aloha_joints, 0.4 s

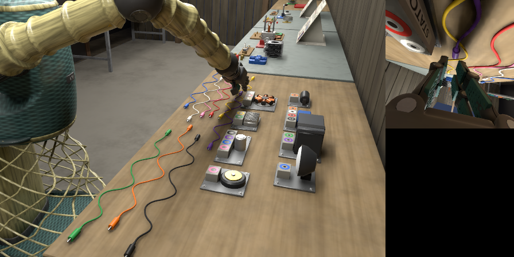R joints 114 12 49 93 0 -4 114, 833 222 45, 31 76 -57, -93 38 0, 19. Torso joints 489. Base. Camera 755 -1140 501, -8 89 -44, 100 10 0
[1.997, 0.214, 0.857, 1.616, 0.004, -0.073, 1.995, 0.17, 0.489, 0.000, 0.000, 0.000]

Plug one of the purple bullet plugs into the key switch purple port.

[1.974, 0.215, 0.860, 1.613, 0.000, -0.062, 1.981, 0.17, 0.489, 0.000, 0.000, 0.000]
